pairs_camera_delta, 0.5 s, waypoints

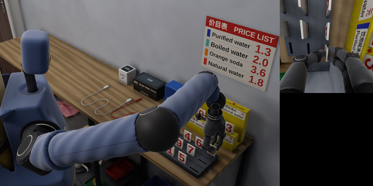R 317 236 1385, 9 78 62, 70 -49 52, 4, tips 0 -14 176, 15 13 178, -15 12 178. Base. Camera 1884, -1 -83 -55

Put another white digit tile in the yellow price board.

position x=+0 y=-8 z=-6 grip=-4 thumb thumb_x=+0 thumb_y=+23 thumb_z=-12 index index_x=+0 index_y=-17 index_z=-7 middle middle_x=+0 middle_y=-18 middle_z=-8 | base forward=+0 left=+0 turn_left=+0.0
